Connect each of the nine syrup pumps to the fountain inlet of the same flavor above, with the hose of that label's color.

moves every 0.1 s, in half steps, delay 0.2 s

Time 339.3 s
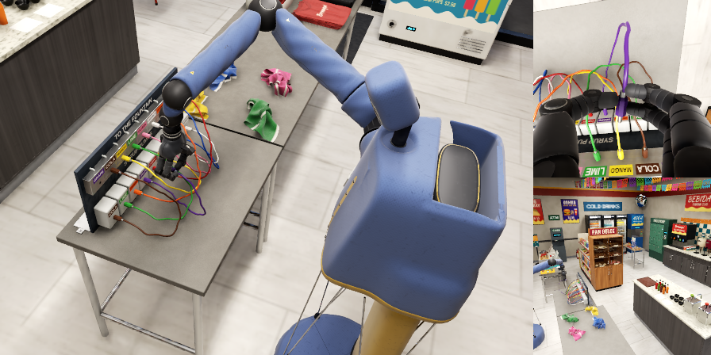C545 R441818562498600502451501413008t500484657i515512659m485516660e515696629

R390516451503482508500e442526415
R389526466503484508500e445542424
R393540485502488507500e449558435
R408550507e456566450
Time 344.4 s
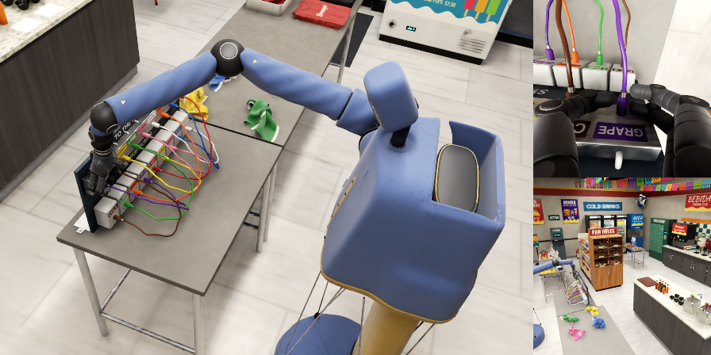C545 R387833557492600503468500405024t500476659i515523660m485522660e493716595

Ri500499500
R506488497
R511470494e503484497
R522446494e510464504
R535422495501500501500
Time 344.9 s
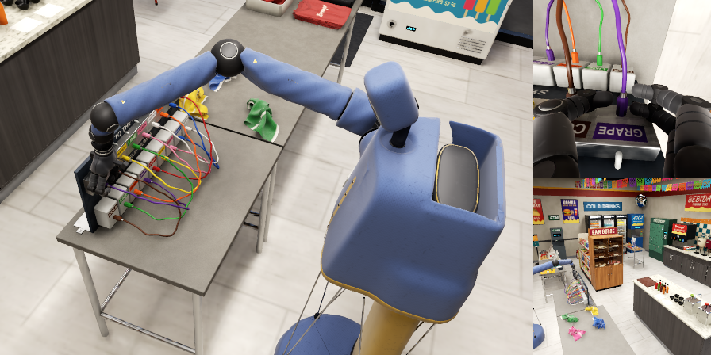C545 R388831557492600503468500405024t500476658i515523660m485523660e494713596

R550414508502500504500t500491500i500509500m500509500
R562416531503502508500t500486505i500517508m500517508
R571424550505502513500t500483513i500518515m500517515
R574430559505500515500t500484516e569444593
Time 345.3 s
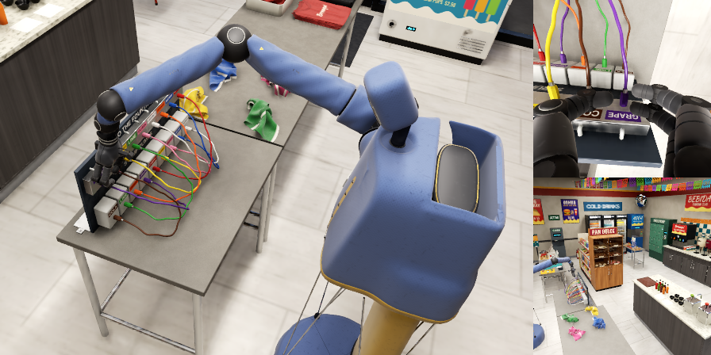C545 R396816558489599504468500405033t500471659i515527661m485527661e502700608

R572434560506500514500t500490511i500508508m500508508e575448587
R572434560506502514500e576454583
R572434560506502514500e580460581
R572434560506502514500e583464578
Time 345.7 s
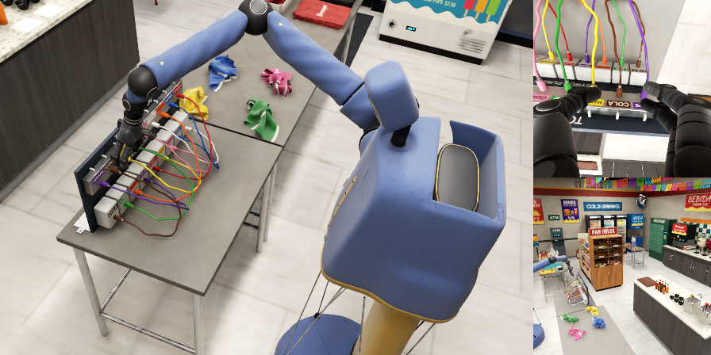C545 R411801572477597508467500405069t500453675i515544676m485544676e519687628

R572436560506502514500e586468573
R571434562506502514500e588470570
R571434562506500514500e593474568
R572434560506502514500e595478565
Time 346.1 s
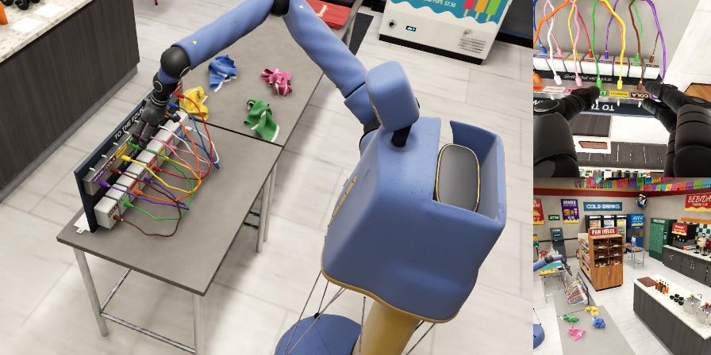C545 R426787586465593512466500406071t500453676i515546676m485546676e539679644

R570438557506502514500e594484558
R564442552505502513500e588488553
R552452541505502510500
R538464530504500507500
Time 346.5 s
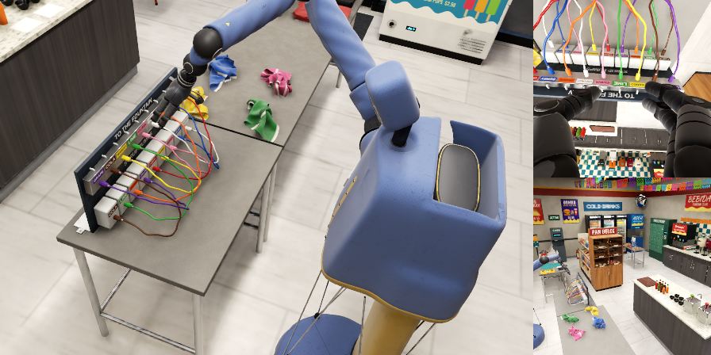C545 R441774600455588516465499406070t500453675i515546676m485546676e559674658

R520480516504500504500
R509490505
R503496497
hold
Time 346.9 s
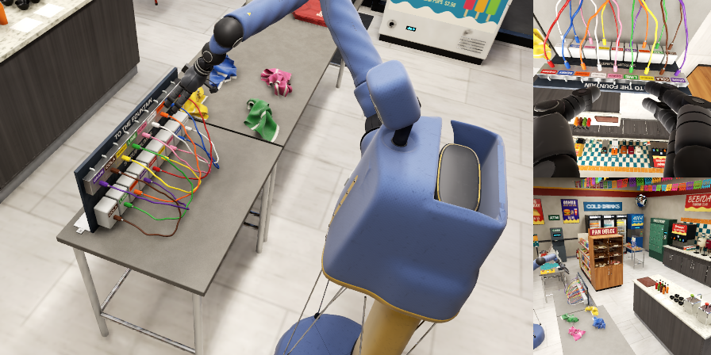C545 R448767606451585518465500406070t500453675i515546676m485546676e567674662

hold
hold
hold
R501496496
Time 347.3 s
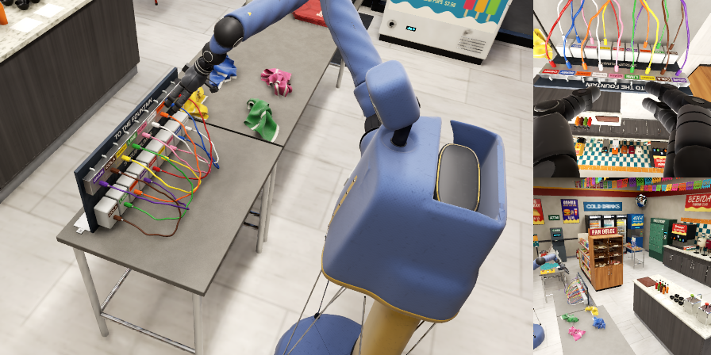C545 R448767606451585518465500406070t500453675i515546676m485546676e567673662

hold
R503496494
hold
hold
hold
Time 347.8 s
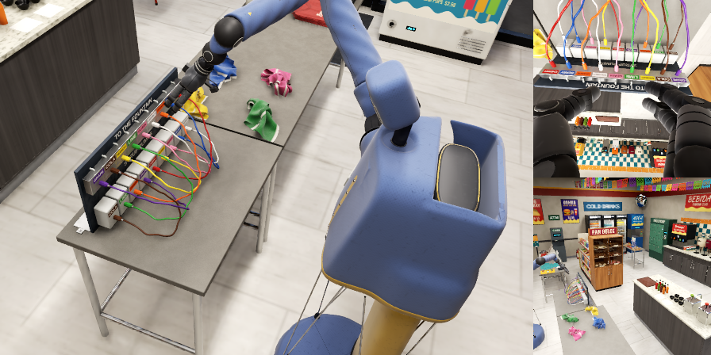C545 R448767606451585518465500406070t500453675i515546676m485546676e567673662

hold
hold
hold
hold
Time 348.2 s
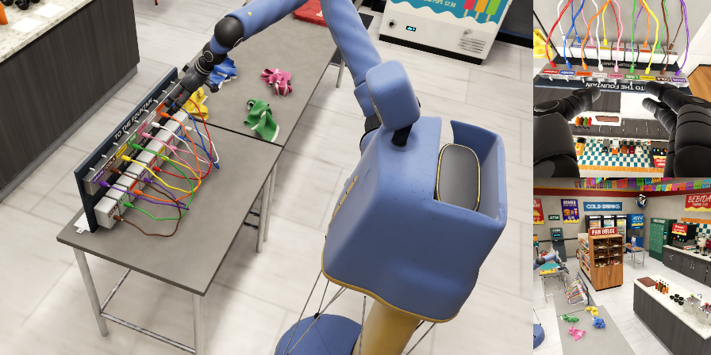C545 R448767606451585518465500406070t500453675i515546676m485546676e567673662

hold
hold
hold
hold
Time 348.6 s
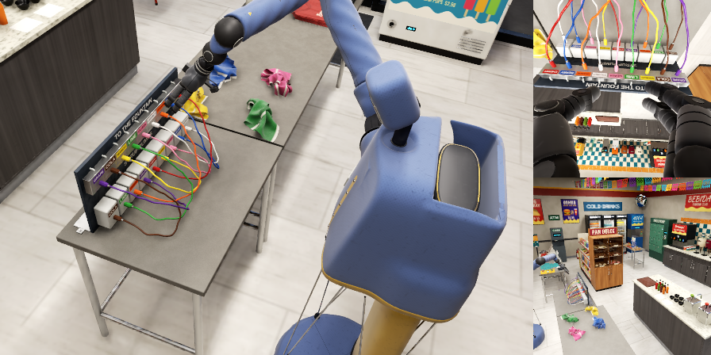C545 R448767606451585518465500406070t500453675i515546676m485546676e567673662

done
